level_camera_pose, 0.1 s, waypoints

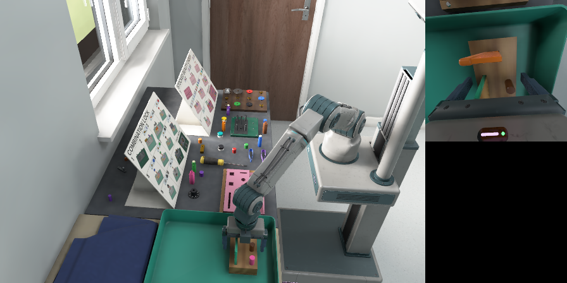R 99 961 680, 0 100 1, 100 0 -8, 110. Base. Camera 1005, 0 61 79, 100 0 0
R525740420500600501600500492110 B500500500

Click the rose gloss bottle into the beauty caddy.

R525732420499600501600501492110
